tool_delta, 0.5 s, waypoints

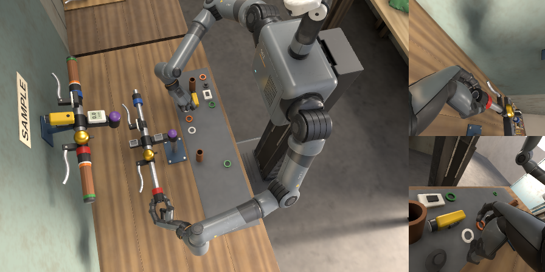R -52 1317 749, 0 100 0, 70 0 -71, 28, tips 17 16 107, 27 77 109, 6 44 75, -13 40 66. L -133 1189 261, -29 0 96, 83 -50 25, 29, tips 17 -24 123, 26 -69 124, 6 -69 124, -14 -43 56. Base. Camera 2210, 3 91 41, 100 -3 0

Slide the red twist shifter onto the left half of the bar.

R500500500500500500501t500500500i500500500m500500500r500500500 L499501522500500500485t502475493i499513496m500513495r500500500 B500500500
